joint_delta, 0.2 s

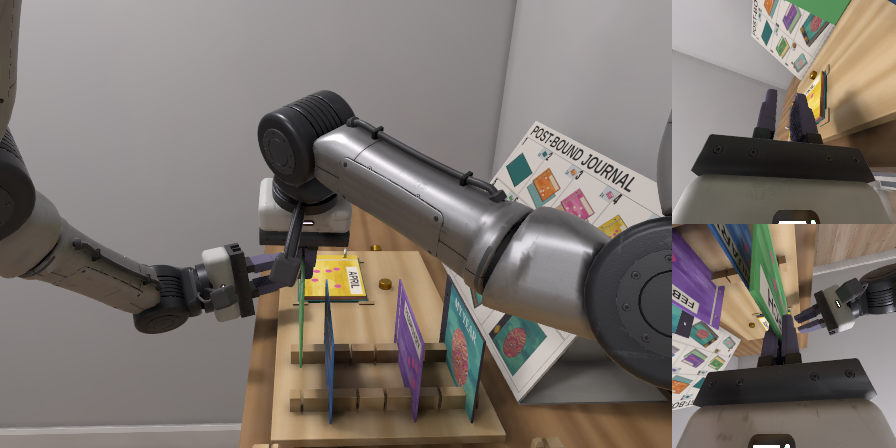R joints -18 -8 -50 110 -33 -86 42, 236 73 169, 37 2 -93, 0 100 2, 2. L joints 12 25 -56 56 -15 62 133, 380 103 84, 28 -95 11, -11 -15 -98, 20. Torso joints 663. Base. Camera -343 84 452, 92 -8 -38, -7 -100 3

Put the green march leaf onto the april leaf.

R509502544569586493464498 L489494521482540582508500
